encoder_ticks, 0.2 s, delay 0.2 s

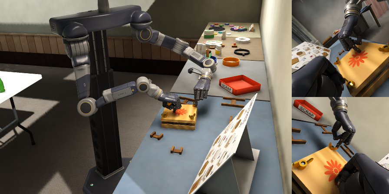R joints 14 24 -63 95 21 -54 2, 439 118 919, 15 21 -97, 59 76 26, 0, tips 21 44 80, 18 42 122, 6 44 75, -10 40 66, -22 38 60. L joints 74 63 -96 79 122 -58 -82, 480 245 933, 14 -31 -94, -36 87 -34, 0, tips 21 -44 80, 17 -48 125, 6 -44 74, -10 -40 67, -22 -39 60. Torso joints 648. Base. Camera 1378 -848 1658, -70 57 -44, 65 76 -5
2202,2325,1332,3131,2290,1439,2068,0,21,44,80,18,42,122,6,44,75,-10,40,66,-22,38,60,2890,2766,957,2944,3432,1383,1117,0,21,-44,80,17,-48,125,6,-44,74,-10,-40,67,-22,-39,60,648,0,0,2048

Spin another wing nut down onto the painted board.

2205,2320,1328,3114,2287,1444,2061,0,21,44,81,17,41,122,6,44,75,-10,41,66,-22,39,60,2885,2764,961,2941,3430,1382,1118,0,22,-44,81,16,-52,125,6,-43,75,-10,-40,66,-22,-39,60,647,0,0,2048
